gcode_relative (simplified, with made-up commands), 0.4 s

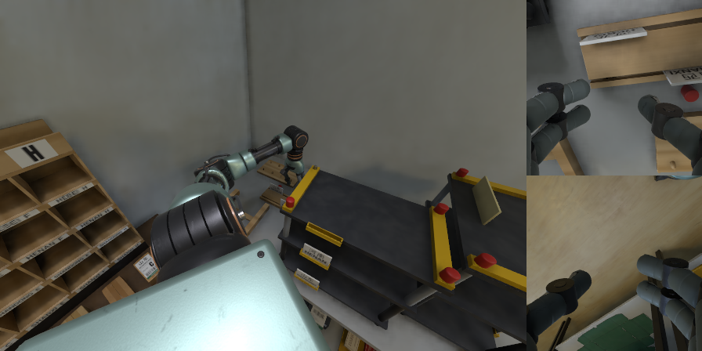R 227 -301 745, 9 -15 -98, 21 97 -13, 36, tips 0 -27 145, 12 26 147, -12 26 147. L 460 559 936, 7 -3 -100, -32 95 -5, 38, tips 0 28 145, 12 -27 146, -12 -27 147. Base. Head 65 40. Camera 87 78 1489, 32 69 -64, 91 -42 0

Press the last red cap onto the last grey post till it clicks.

T1 G91 G1 X0.0 Y0.0 Z0.0 A0.0 B0.0 C0.0 S36.3
T2 G91 G1 X8.1 Y49.2 Z-13.4 A0.2 B-1.5 C10.4 S37.5
